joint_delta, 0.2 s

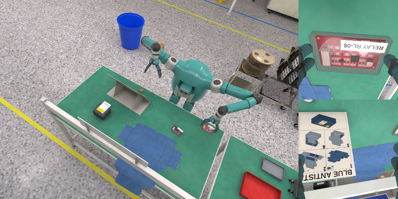R joints 112 117 -49 130 129 -93 -42, 297 -302 348, 32 17 -93, -6 98 16, 126, tips 0 -76 146, 12 74 146, -12 74 147. L joints 95 109 -80 134 95 -69 -43, 367 346 129, 21 -4 -98, 2 100 -4, 106, tips 0 63 146, 12 -60 147, -12 -60 147. Torso joints 456. Base. Camera 1303 137 1464, -54 -23 -81, -51 85 10

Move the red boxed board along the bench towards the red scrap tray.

R500501500501500500500500t500500500i500500500m500499500 L489607472498524525386485t500491501i500507501m500507501 B500500500
